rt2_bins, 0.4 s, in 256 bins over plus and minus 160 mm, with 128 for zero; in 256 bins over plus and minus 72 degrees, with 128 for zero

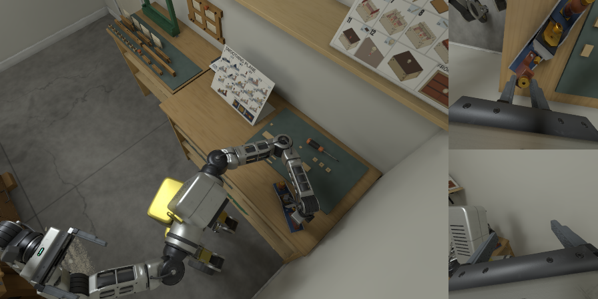R -39 -273 683, 97 6 -24, 8 -99 7, 110. L 450 178 133, 0 0 -100, 47 88 0, 29. Base. Camera 314 -164 1321, -23 41 -88, 93 37 -7

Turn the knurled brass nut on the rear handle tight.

0 128 128 128 128 128 128 0 128 128 128 128 128 208 188 128 128 128
